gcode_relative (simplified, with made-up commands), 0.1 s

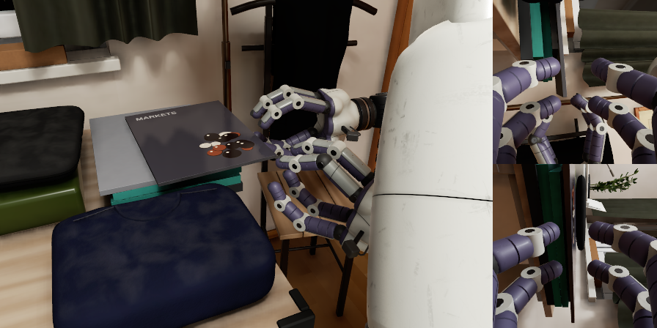R 513 532 814, -32 95 -2, -1 2 100, 37, tips 29 -32 234, 29 31 234, -29 31 234, -29 -31 233. L 332 482 813, 55 82 19, -10 -16 98, 39, tips 29 33 234, 29 -32 235, -29 -33 234, -29 32 235. Camera -339 551 1238, 85 2 -52, 3 -100 0

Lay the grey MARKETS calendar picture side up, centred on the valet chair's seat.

T1 G91 G1 X-3.6 Y8.1 Z0.4 A0.8 B0.5 C-0.1 S40.2
